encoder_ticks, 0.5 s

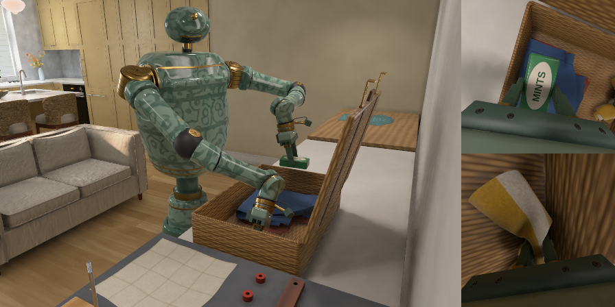R joints 62 4 -97 48 79 -105 -112, 509 -168 820, 10 -54 -83, 37 -76 54, 18. L joints 70 53 -86 126 88 -106 127, 397 223 985, 24 9 -97, 33 -94 0, 54. Torso joints 418. Base. Camera 1062 -855 1405, -65 70 -30, 73 68 -1
2759,2093,939,2600,2952,851,771,18,2843,2648,1072,3480,3053,844,3493,54,418,0,0,2048

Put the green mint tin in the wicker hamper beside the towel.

2773,2154,879,2746,2894,891,719,15,2843,2647,1072,3481,3053,844,3494,42,419,0,0,2048
